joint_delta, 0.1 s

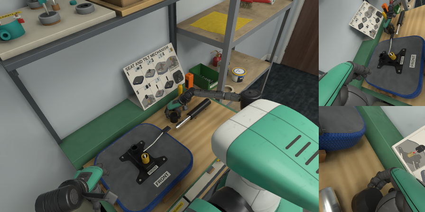R joints 76 47 -83 65 95 -43 -24, 633 -276 52, -1 -1 -100, 83 56 -1, 49, tips 15 11 125, 24 78 126, 6 73 126, -10 40 66, -21 39 59. L joints 95 96 -50 116 121 -89 -16, 343 338 418, 1 0 -100, -70 71 -1, 96, tips 15 12 123, 21 -106 124, 4 -106 125, -13 -107 122, -28 -104 102. Torso joints 271. Base. Camera -8 368 1027, 55 -46 -69, -69 -72 -8

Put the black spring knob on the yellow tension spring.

R500500500500500500500498t500499500i500494499m500500500r500500500l500500500 B500500500
